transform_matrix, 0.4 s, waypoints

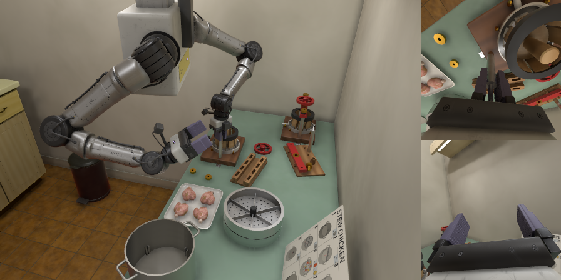R 199 -323 1256, 82 28 49, 28 -96 9, 94. L 221 124 969, 0 0 -100, 73 68 0, 17. Base. Camera 308 -1129 1757, -9 84 -54, 99 11 0
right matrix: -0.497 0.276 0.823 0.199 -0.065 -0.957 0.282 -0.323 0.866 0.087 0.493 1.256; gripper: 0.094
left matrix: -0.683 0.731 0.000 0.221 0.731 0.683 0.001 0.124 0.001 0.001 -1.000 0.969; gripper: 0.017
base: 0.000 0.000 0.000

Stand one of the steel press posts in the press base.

right matrix: -0.497 0.276 0.823 0.199 -0.065 -0.957 0.282 -0.324 0.865 0.087 0.494 1.256
left matrix: -0.519 0.855 0.000 0.222 0.855 0.519 0.001 0.123 0.001 0.000 -1.000 0.969; gripper: 0.032
